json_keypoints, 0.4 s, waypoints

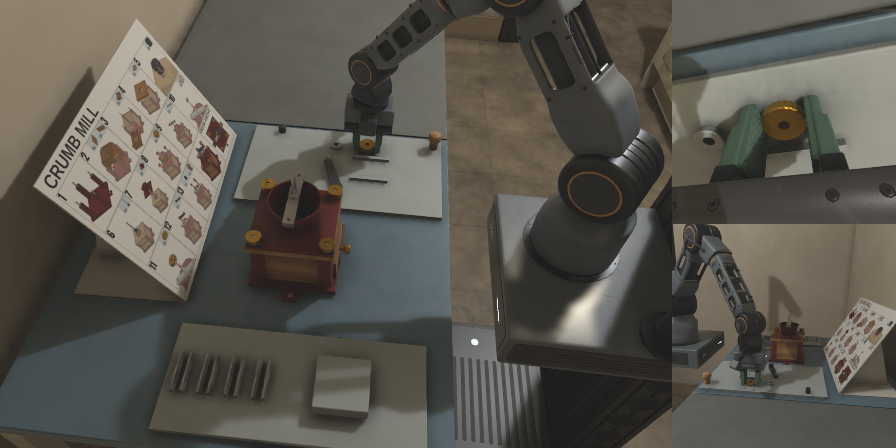R 426 -249 24, 0 0 -100, -100 0 0, 33. Base. Camera 399 614 782, 7 -64 -77, -99 -12 2
{"arm": {"points": [425.5, -248.5, 143.9, 451.9, -248.6, 24.0, 399.3, -248.8, 23.9]}, "base": [0.0, 0.0, 0.000]}

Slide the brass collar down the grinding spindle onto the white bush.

{"arm": {"points": [426.6, -246.9, 153.8, 436.7, -247.1, 33.9, 416.7, -247.1, 33.8]}}
